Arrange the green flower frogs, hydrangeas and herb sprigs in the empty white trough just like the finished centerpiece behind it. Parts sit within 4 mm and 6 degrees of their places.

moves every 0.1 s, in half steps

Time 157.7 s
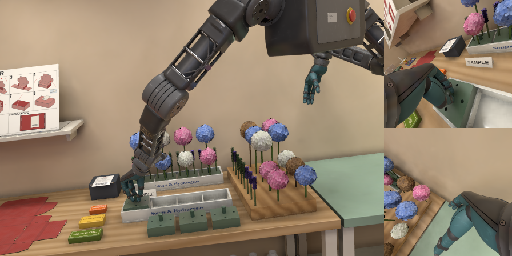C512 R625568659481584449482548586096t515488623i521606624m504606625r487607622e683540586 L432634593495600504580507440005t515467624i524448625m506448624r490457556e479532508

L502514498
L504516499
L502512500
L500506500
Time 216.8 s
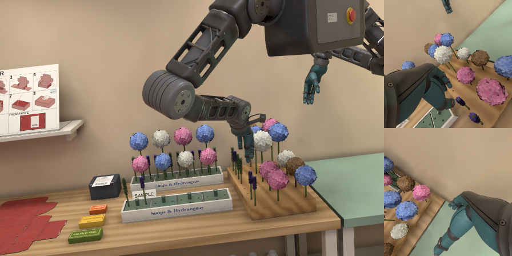C512 R625568659480584449482548586096t515488623i521606624m504606625r487607622e683540586 L540602577499600501475501403027t515474624i523432626m506432625r490459566e483527482

hold
L498524500498498500500
L498548502
L500558500
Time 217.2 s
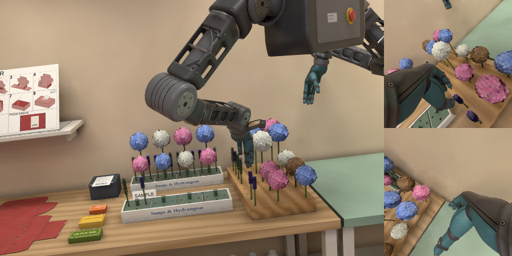C512 R625568659480584449482548586096t515488623i521606624m504606625r487607622e683540586 L539607577499600500476500403027t515474624i523432626m506432625r490459566e484529482

L500554500
L500550500
L500544502
L500526500498500500500
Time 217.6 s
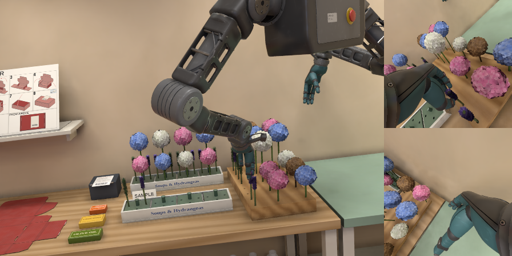C512 R625568659481584449482548586096t515488623i521606624m504606625r487607622e683540586 L539619577499600500476500403027t515474624i523432626m506432625r490459566e487533484

L500508500
L500500500500500500500
hold
hold
L498500500t500495500i500506500m500504500
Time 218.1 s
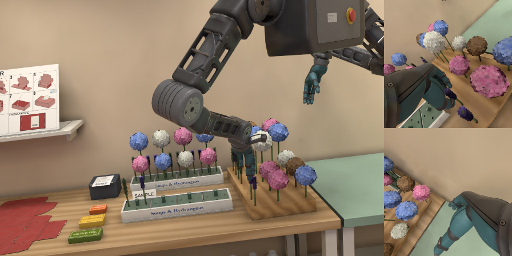C512 R625568659480584449482548586096t515488623i521606624m504606625r487607622e683540586 L539619577500600500476500403027t515474624i523432626m506432625r490459566e488533484

hold
Lt500495500i500506500m500504500
Lt500496500i500506500m500505500
Lt500496500i500506500
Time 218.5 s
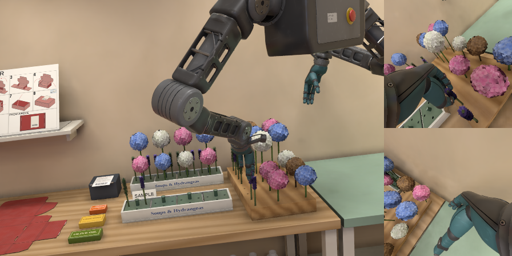C512 R625568659480584449482548586096t515488623i521606624m504606625r487607622e683540586 L539619577500600500476500403016t515469624i524439626m506437625r490459566e487533484

Lt500496500i500506499m500505500
Lt500501500i500502499m500505500
Lt501501500m500505500
Lm500505500
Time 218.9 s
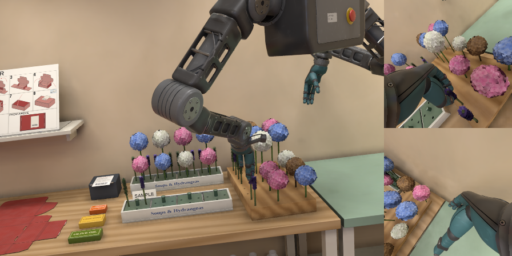C512 R625568659480584449482548586096t515488623i521606624m504606625r487607622e683540586 L539619577500600500476500403011t514469625i524442625m506443625r490459566e487533484

Lm500505500
Lm500505500
Lt500495499i500501500m500500499r500500499
L500496500r500500498
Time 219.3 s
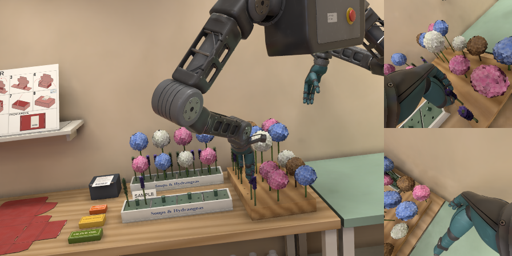C512 R625568659480584449482548586096t515488623i521606624m504606625r487607622e683540586 L539619577500600500476500403009t515469625i524442625m506448625r490459566e487533484

L500478500t500494499i500502500r500500497
L500458500t500496499i499503499m500501500
L500446502t501497499
L500444502r500500499
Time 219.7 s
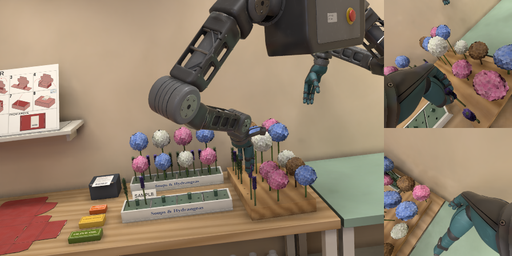C512 R625568659480584449482548586096t515488623i521606624m504606625r487607622e683540586 L539611577500600500476500403007t514466624i524442626m506447625r490459563e485531483

L493452503
L485462503
L474470507e477476504
L470476508
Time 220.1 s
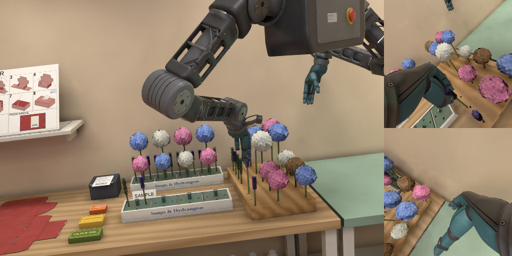C512 R625568659480584449482548586096t515488623i521606624m504606625r487607622e683540586 L536603578499600500476500403007t515467624i524442625m506447625r490459563e482526482

L478486506
hold
hold
hold
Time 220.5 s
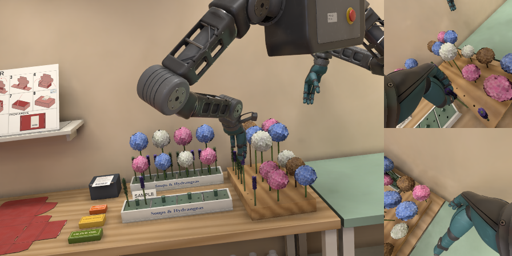C512 R625568659480584449482548586096t515488623i521606624m504606625r487607622e683539586 L534601578500600500476500403007t515467624i524442625m506447625r490459563e480524482

L468496508500496500500
L434492515502494500500
L409490519502492500500
L404492520502492500500
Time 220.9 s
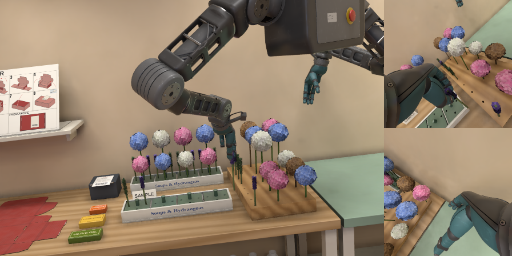C512 R625568659480584449482548586096t515488623i521606624m504606625r487607622e683539586 L522599581499600501480501402007t515466624i524442625m506447625r490459563e476519482

L400492523502490500500
L398492523502490500500
L398492521502492500500
L400490523502492500500
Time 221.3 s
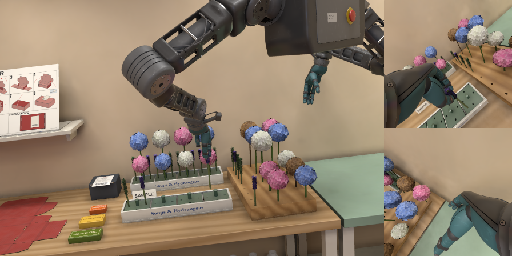C512 R625568659480584449482548586096t515488623i521606624m504606625r487607622e683539586 L500598586499600502486502401007t515466624i524442625m506447625r490459563e472512482

L402490523502490500500
L402490523502490500500
L400492523502492500500
L398496523502492500500e484482521
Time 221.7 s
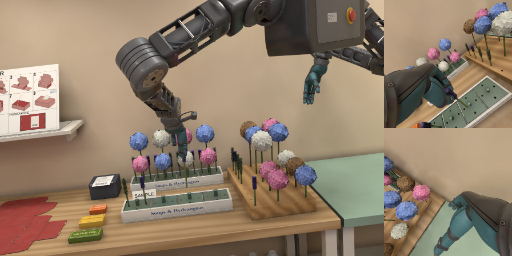C512 R625568659480584449482548586096t515488623i521606624m504606625r487607622e683539586 L479595591499600503493503400007t515466624i524442625m506447625r490459563e469508485

L398506521502490500500e485488526
L400516519502490500500
L415522516502492500500
L430522513502494500500
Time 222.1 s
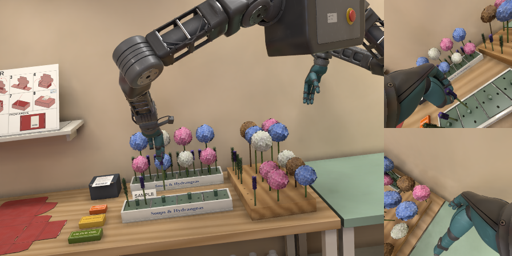C512 R625568659480584449482548586096t515488623i521606624m504606625r487607622e683540586 L458598595499600505499505400007t515466624i524442625m506447625r490459563e466507491

L454526507
L475528503500498500500
L491520502
hold
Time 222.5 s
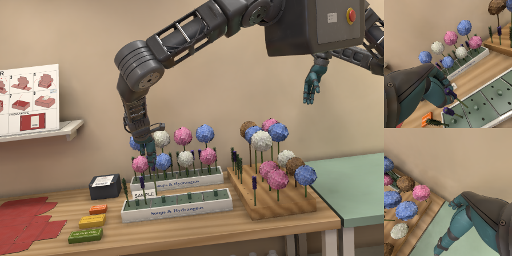C512 R625568659480584449482548586096t515488623i521606624m504606625r487607622e683540586 L451603596499600505501505400007t515466624i524442625m506447625r490459563e466509494

hold
hold
L497506485
L493514474
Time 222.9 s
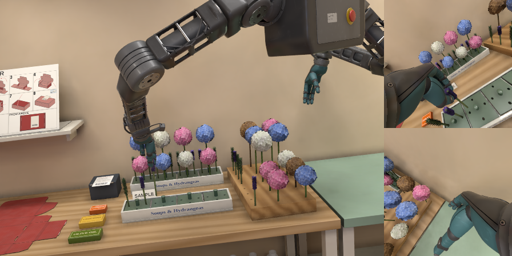C512 R625568659480584449482548586096t515488623i521606624m504606625r487607622e683540586 L451603595499600505501505400007t515466624i524442625m506447625r490459563e466509494

L494520480
L495520497
L497520505
L497520505
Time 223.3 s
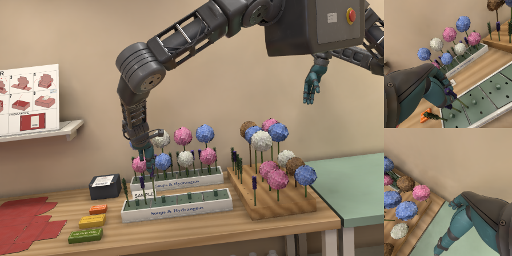C512 R625568659480584449482548586096t515488623i521606624m504606625r487607622e683540586 L450608593499600505501505400007t515466624i524442625m506447625r490459563e467511494

L497522505
L497520504
L498512502
hold
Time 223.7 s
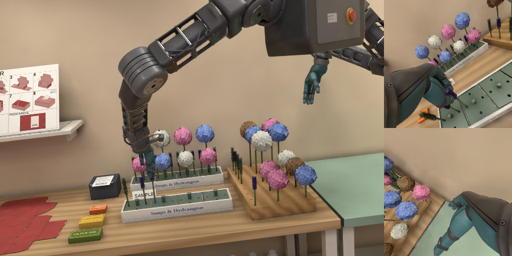C512 R625568659480584449482548586096t515488623i521606624m504606625r487607622e683540586 L449612594499600505501505400007t515466624i524442625m506447625r490459563e468513496

hold
L500500500
L500502500
L500512500
L498524502502500500500
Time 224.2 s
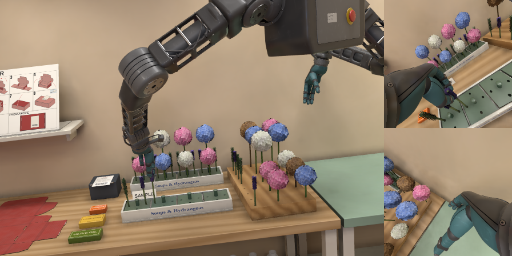C512 R625568659480584449482548586096t515488623i521606624m504606625r487607622e683540586 L449613594499600505501505400007t515466624i524442625m506447625r490459563e468514497

L498530502
L498528502
L498516500
L500506500
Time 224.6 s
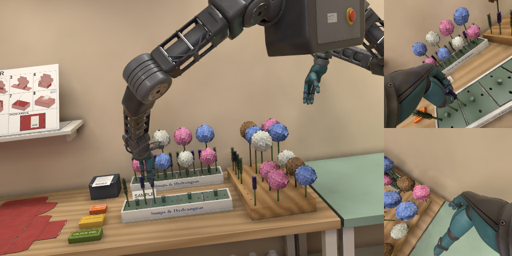C512 R625568659480584449482548586096t515488623i521606624m504606625r487607622e683540586 L449618594499600506501506400007t515466624i524442625m506447625r490459563e470518499

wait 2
Lt500498500
Lt500499500i500501500
Lt500501500i500499500m500499500
Lt500503500i500496500m500496500
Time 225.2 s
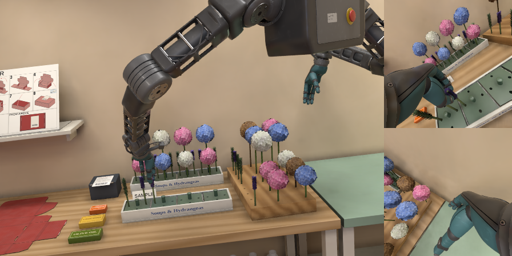C512 R625568659480584449482548586096t515488623i521606624m504606625r487607622e683540586 L449618594499600506501506400008t514467624i524442626m506447625r490459563e470518499

Lt500505500i500494500m500494500
Lt500509500i500491500m500486500r500500502
Lt501505500m500489500
Lr500500503
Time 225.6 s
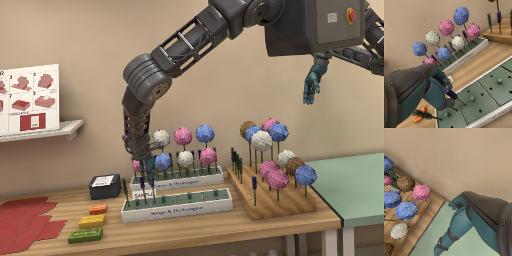C512 R625568659480584449482548586096t515488623i521606624m504606625r487607622e683540586 L449618594499600506501506400023t514474624i524435625m506437625r490459564e470518499

hold
hold
L500496500
L500476498
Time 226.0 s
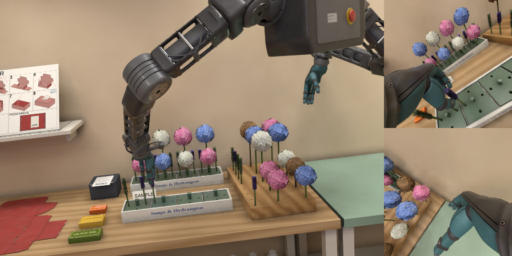C512 R625568659480584449482548586096t515488623i521606624m504606625r487607622e683540586 L449617594499600506501506400027t515474624i524432625m506433625r490459566e469518499

L502456498e485464485
L515458505500496500500e484464491
L532472512500490500500e493484493
L551486520500488498500e506508491
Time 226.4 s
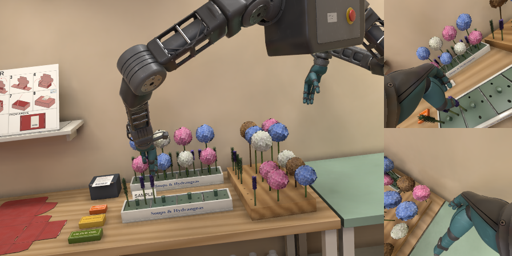C512 R625568659480584449482548586096t515488623i521606624m504606625r487607622e683539586 L453610596498600506506506400027t515474624i524432625m506433625r490459566e467512496

L558488524498486498500e519532487
L562490529498484500500e527544487
L573488533498480500500
L588486540500476500500
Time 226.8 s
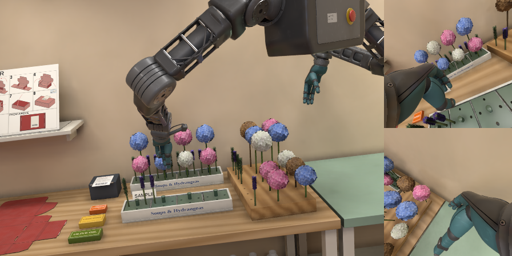C512 R625568659480584449482548586096t515488623i521606624m504606625r487607622e683540586 L468607602499600504518504402027t515474624i524432625m506433625r490459566e472520494

L597484544500474500500
L599484544498474500500
L597482546498474500500
L597484544498474500500
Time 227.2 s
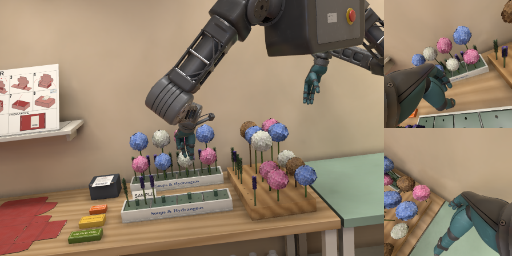C512 R625568659481584449482548586096t515488623i521606624m504606625r487607622e683540586 L489604612499600503537504407027t515474624i524432625m506433625r490459566e482533498

L598486542498474500500
L597486544498474500500e558552556
L599488544498474500500e561548561
L600488542498476500500e567544564
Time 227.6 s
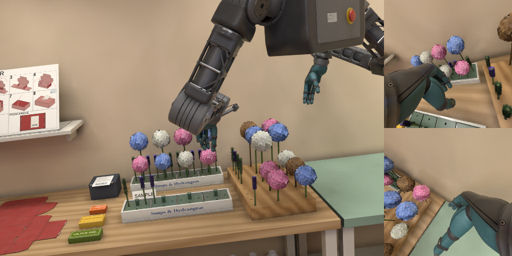C512 R625568659481584449482548586096t515488623i521606624m504606625r487607622e683539586 L510601621499600502555502417027t515474624i524432625m506433625r490459566e495545510

L600490540498476500500e574540568
L598490542498476500500e576532568
L588492540498478500500e566520568
L573498531498480500500e552510559
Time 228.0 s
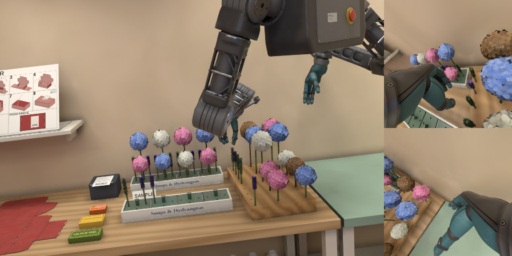C512 R625568659481584449482548586096t515488623i521606624m504606625r487607622e683539586 L530599629500600501569501427027t515474624i524432625m506433625r490459566e510552524

L549508522500486500500e535506540
L528518512500494500500
L511516504
hold
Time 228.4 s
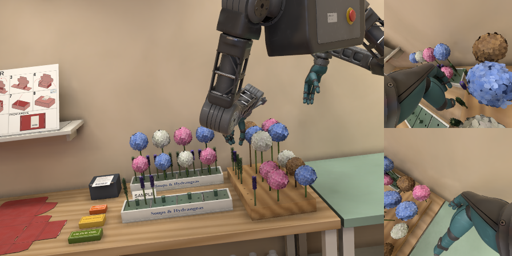C512 R625568659480584449482548586096t515488623i521606624m504606625r487607622e683540586 L536601631499600500572501430027t515474624i524432625m506433625r490459566e515553530

L500500500500500500500
hold
L500504500
L498524500
L498544498
